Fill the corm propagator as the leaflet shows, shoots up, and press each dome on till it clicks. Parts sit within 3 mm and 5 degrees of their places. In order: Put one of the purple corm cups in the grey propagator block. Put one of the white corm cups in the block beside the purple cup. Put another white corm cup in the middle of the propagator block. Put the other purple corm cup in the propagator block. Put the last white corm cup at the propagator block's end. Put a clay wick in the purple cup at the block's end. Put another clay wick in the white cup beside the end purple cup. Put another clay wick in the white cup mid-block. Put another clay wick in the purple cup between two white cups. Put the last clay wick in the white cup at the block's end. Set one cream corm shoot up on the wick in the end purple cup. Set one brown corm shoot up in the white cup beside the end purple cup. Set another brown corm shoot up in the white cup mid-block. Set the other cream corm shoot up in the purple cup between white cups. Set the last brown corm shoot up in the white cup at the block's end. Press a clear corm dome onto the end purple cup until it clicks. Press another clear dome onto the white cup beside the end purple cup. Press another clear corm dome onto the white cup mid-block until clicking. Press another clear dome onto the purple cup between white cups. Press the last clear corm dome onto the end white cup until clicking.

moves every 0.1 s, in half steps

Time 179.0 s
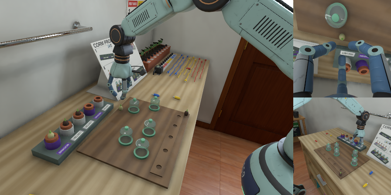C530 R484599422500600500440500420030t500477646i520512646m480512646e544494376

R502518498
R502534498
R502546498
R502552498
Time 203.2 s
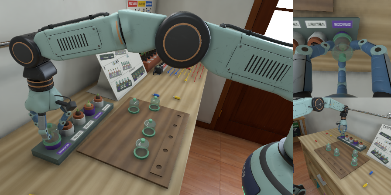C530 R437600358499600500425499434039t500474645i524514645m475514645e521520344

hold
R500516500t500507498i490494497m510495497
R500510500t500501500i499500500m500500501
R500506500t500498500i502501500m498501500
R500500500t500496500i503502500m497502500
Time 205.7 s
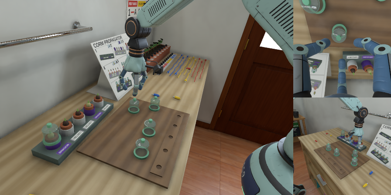C530 R498592423500600500425500434056t500464646i531518647m469518646e552482374

R516544517
R505532505
R500518500
hold
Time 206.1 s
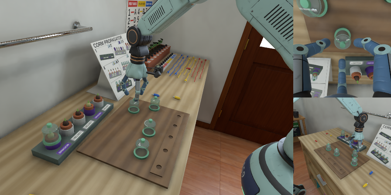C530 R499598424500600500425500434056t500464646i531518647m469518646e551485377

hold
hold
R500516498
R501530496
R501538496
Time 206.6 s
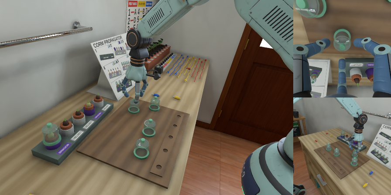C530 R499601424500600500425500434056t500464646i531518647m469518646e550487377

R502538498
R502532500
R500522500
R500510500
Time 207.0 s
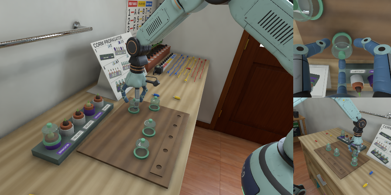C530 R499608424500600500425500434056t500464646i531518647m469518646e549490378

hold
hold
hold
Rt500504500i496498500m504498500
hold
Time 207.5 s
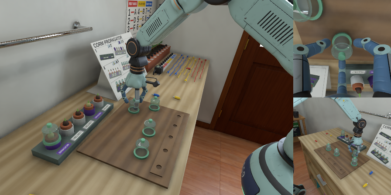C530 R500608424500600500425500434052t500466646i530517647m471517646e549490379

Rt500504500i496498500m504498500
Rt500504500i496497500m504498500
Rt500504500i496497500m504498500
Rt500504500i496497500m504498500
Rt500499500i499500500m500499500
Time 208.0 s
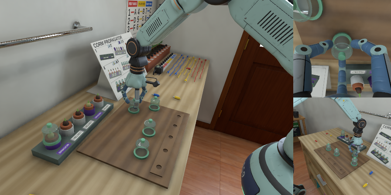C530 R500608424500600500425500434043t500470647i525514647m475515647e549490379

Rt500506498i492496497m507495497
Rt500512496i484491493m515491494
Rt500517493i479488489m521489490
R500490500t500516494i480488491
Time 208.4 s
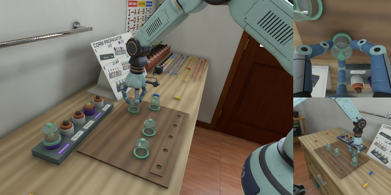C530 R500608424500600500425500434040t500471646i524514646m476513646e549490379

R500472500i481489491
R500444500
R500420500
R498408500
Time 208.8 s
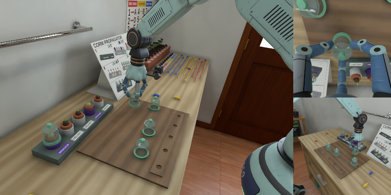C530 R499597423500600500425500434039t500472646i523514646m476514646e552484376

R496410497
R484426485
R462442468
R441462451
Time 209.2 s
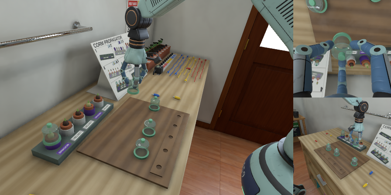C530 R496581420500600500425500434039t500472646i523514646m476514646e554477371

R425478436
R418490429
R416496429
R416500427
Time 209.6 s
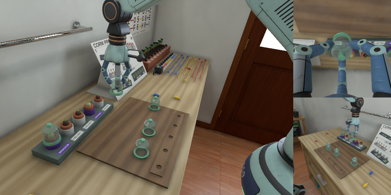C530 R479578406500600500425500434039t500472646i523514646m477514646e547481364

R414502426
R416502429
R416502427
R416502427
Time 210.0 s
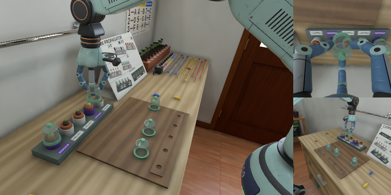C530 R460578390500600500425500434039t500472646i523514646m477514646e537490358

R418506429i481488491
R427516436
R441526449
R462530468
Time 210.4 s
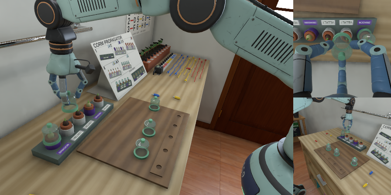C530 R444581376500600500425500434039t500472646i524513646m477514646e527506352

R482530485
R494524497
hold
hold
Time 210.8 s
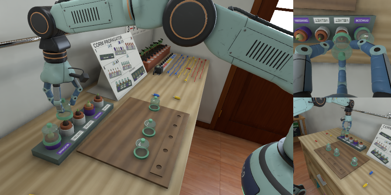C530 R442586374500600500425500434039t500472646i524513646m477514646e525511351

hold
R500516500
R498530502
R498540502
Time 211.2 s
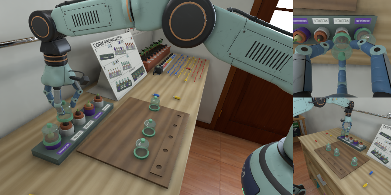C530 R442589374500600500425500434039t500472646i524513646m477514646e524512352

R500540502
R502536500
R500528500
R500524500
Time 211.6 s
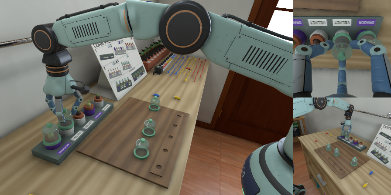C530 R442596374500600500425500434039t500472646i524513646m477514646e524515352

R500522500m518489492
R500520500
R500518500
R500524500
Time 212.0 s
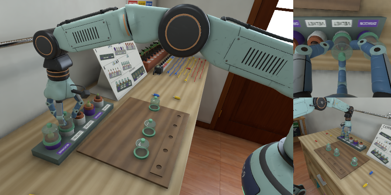C530 R442599374499600500425500434039t500472646i524513646m477514646e523517352

R500530500
hold
R500526500
hold
hold
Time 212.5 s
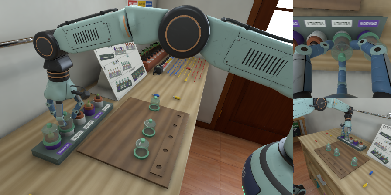C530 R442600374499600500425499434039t500472646i524513645m477513645e523517352

R500520500t500508498i490494497m510494497
R500512500t500501500i499500500m501500500
R500508500t500498500i502501500m498501500
R500502500t500496500i503502500m497502500
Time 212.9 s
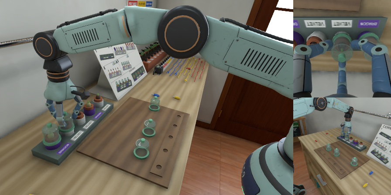C530 R442600374500600500425500434043t500470646i526515646m475515646e523517352

R500482500t500494500i505503500m495503500
R502462500t500494501i505503501m494503501
R516452502t500497501
R533448507
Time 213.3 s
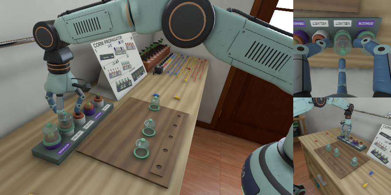C530 R444592375500600500425500434055t500464647i530518647m469518646e525512352

R561456511
R587470513
R603482516
R606492518
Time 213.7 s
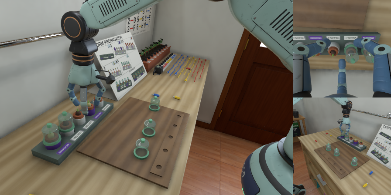C530 R463587378499600500425499434055t500464647i531518647m469518646e535489353

R608498518
R607500516
R607500516
R607500516
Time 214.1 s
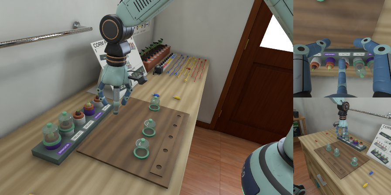C530 R486586381499600500425499434055t500464647i531518647m469518646e549473354

R606502518
R606504518
R601512517
R593524514
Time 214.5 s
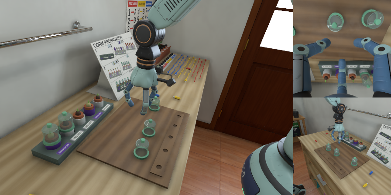C530 R509589385499600500425499434055t500464647i531518647m469518646e560464354

R567538510
R538546506
R518544503
R506532501
